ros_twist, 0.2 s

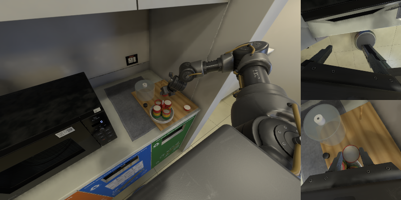R 562 -445 1056, 58 -11 -81, -18 -98 1, 51. L 351 329 1320, 0 0 -100, -34 -94 0, 110. Base. Head -32 46. Camera 119 -43 1585, 59 -37 -72, -53 -85 0

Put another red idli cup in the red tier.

right_twist: {linear: {x: -0.069, y: 0.190, z: 0.001}, angular: {x: 0.01, y: 0.01, z: 0.54}}
right_gripper: {position: 0.048}
left_twist: {linear: {x: 0.000, y: 0.000, z: 0.000}, angular: {x: 0.00, y: 0.00, z: 0.00}}
left_gripper: {position: 0.110}
cmd_vel: {linear: {x: 0.000, y: 0.000}, angular: {z: 0.00}}
head: {pan: 0.00, tilt: 0.00}
